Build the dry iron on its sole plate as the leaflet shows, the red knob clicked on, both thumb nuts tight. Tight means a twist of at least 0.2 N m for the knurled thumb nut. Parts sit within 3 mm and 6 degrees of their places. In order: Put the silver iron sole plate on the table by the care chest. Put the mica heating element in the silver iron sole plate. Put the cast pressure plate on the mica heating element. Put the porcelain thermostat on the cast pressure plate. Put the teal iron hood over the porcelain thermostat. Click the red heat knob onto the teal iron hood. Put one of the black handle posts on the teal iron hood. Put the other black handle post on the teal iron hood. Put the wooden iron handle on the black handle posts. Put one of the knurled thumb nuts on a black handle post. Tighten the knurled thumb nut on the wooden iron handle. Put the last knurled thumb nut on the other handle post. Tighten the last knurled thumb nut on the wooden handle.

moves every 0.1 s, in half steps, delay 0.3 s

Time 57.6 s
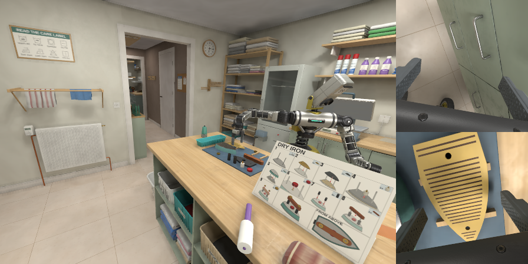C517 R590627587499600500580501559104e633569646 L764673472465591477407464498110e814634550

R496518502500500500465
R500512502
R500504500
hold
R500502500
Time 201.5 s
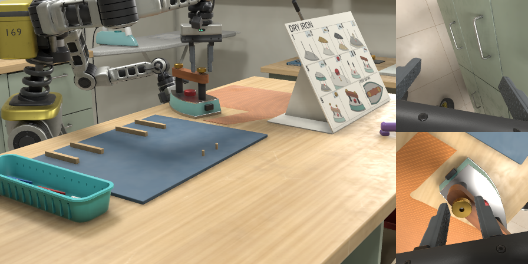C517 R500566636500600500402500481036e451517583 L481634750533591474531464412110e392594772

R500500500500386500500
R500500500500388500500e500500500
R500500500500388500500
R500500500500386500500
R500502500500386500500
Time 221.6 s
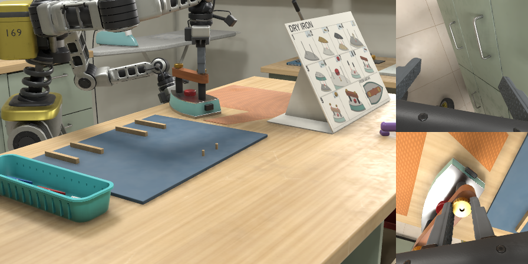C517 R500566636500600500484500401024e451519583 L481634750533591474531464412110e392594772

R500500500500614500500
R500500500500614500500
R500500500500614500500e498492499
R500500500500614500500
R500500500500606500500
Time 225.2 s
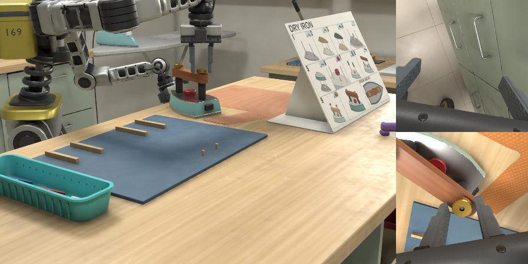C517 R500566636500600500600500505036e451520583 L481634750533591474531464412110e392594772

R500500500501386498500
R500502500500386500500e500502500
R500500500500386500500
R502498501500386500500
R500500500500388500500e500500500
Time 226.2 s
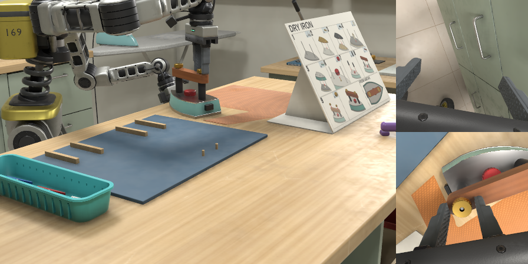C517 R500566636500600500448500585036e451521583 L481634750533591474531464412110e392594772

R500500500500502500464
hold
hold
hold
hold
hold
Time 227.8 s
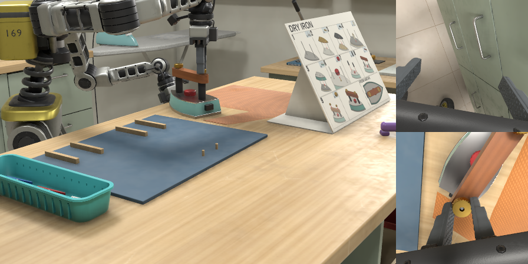C517 R500566636500600500528500596024e451521583 L481634750533591474531464412110e392595772

R500500500500614500500e498492499
R500500500500612500500
R500500500500612500500
R500500500500614500500
R500500500500614500500
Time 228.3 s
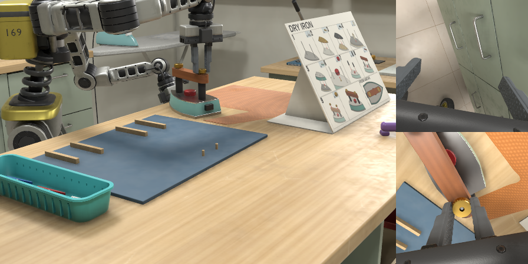C517 R500566636500600500597500525024e451520583 L481634750533591474531464412110e392594772

R500500500500614500500e500496500
R500500500500608500500
R500500500500584500500
R500500500500558500500
R500500500500482500500
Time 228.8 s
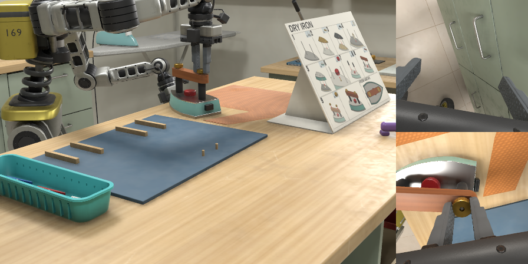C517 R500566636500600500572500430023e451520583 L481634750533591474531464412110e392594772

hold
hold
hold
hold
R500500500500536500500
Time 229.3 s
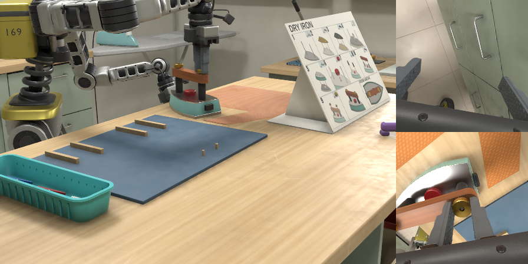C517 R500566636500600500552500415024e451520583 L481634750533591474531464412110e392594772

R500500500500572500500e498492499
R500500500500592500500
R500500500500596500500
R500500500500596500500
R500500500500594500500
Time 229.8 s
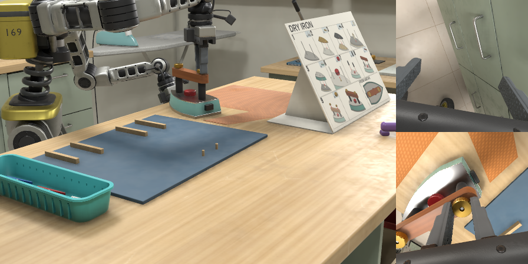C517 R500566636500600500523500403025e451519583 L481634750533591474531464412110e392594772

R500500500500594500500
R500500500501588498500e500496500
R500500500501558498500
R500500500502524501500
hold
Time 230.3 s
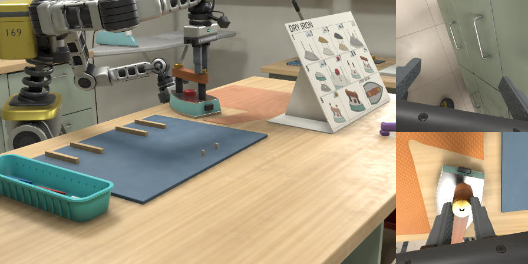C517 R500566636500600499443500418026e451520583 L481634750533591474531464412110e392594772

R500500500500502500500
hold
R500500500500500500511
hold
hold
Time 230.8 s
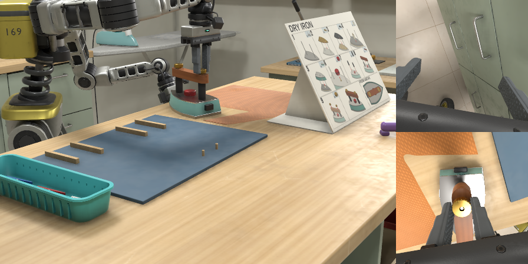C517 R500566636500600500429500430025e451519583 L481634750533591474531464412110e392594772

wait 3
R500498500500500500540
R500484500500500500540
R498464499500500500540
R489434500500500500512
R478412501
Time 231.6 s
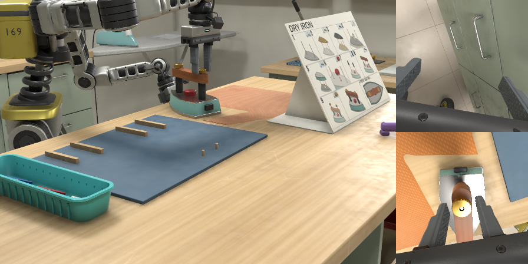C517 R500566636500600500429500429053e451519583 L481634750533591474531464412110e392594772

R463406502e487460495
R453412500
R460434498e483466494
R473458499e485472495
R488480498e491482497
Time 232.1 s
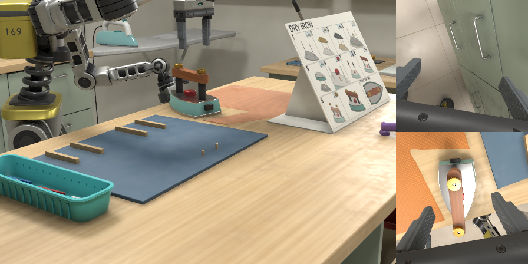C517 R494546636501600500429501429080e450513583 L481634750533591474531464412110e392594772

hold
hold
L500500500
hold
hold
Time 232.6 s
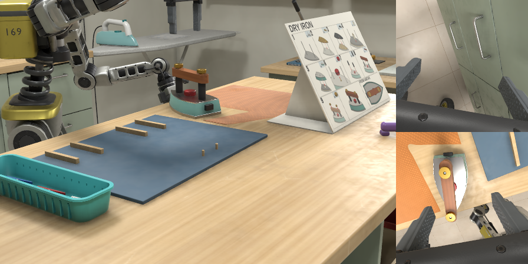C517 R489538636500600500429500430080e447506582 L481634750533591474531464412110e392594772

hold
hold
hold
hold
hold
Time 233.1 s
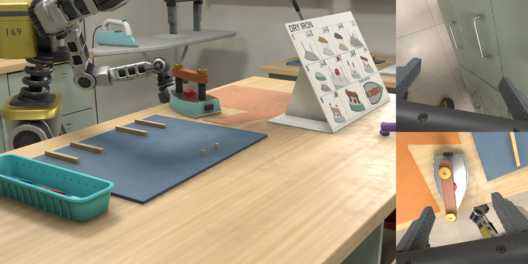C517 R489538636500600500429500430080e447507582 L481634750533591474531464412110e392594772

hold
hold
hold
hold
hold
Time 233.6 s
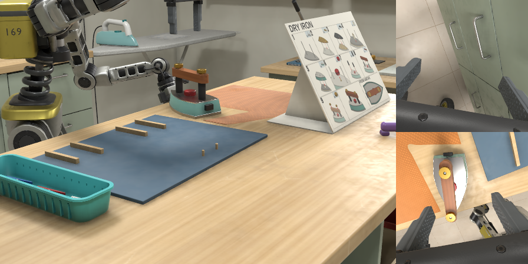C517 R489538636500600500429500430080e447507582 L481634750533591474531464412110e392594772

done
